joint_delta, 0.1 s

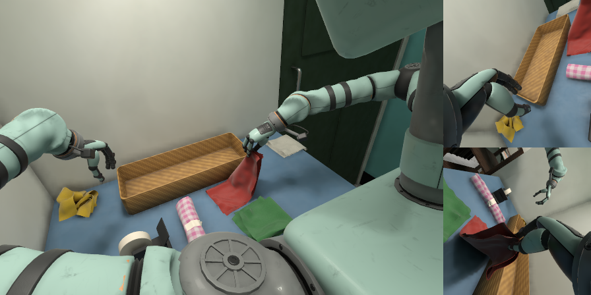R joints 89 63 -81 108 -81 28 131, 520 -44 932, 31 24 -92, 0 97 26, 0, tips 14 35 105, 19 44 106, 3 38 105. L joints 95 95 -83 98 127 -57 5, 549 365 1009, 0 0 -100, -87 50 0, 35, tips 13 -16 104, 18 -63 106, 4 -63 105. Torso joints 197. Base. Camera -9 262 1370, 77 -31 -56, -42 -90 -8

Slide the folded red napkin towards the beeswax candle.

R488481514480482535475500t501523490i497483492m502492495 L499499500499500501499501t500500500i500500500m500500500 B500500500
